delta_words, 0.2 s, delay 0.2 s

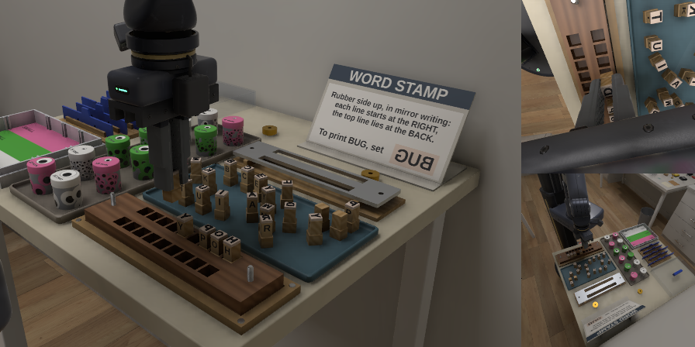R -94 249 541, 0 100 -1, 59 1 81, 12. Base. Camera 333, 0 41 91, 100 -1 0

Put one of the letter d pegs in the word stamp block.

R left 10 down 4 away 4 cw 6 close 3 B500500500
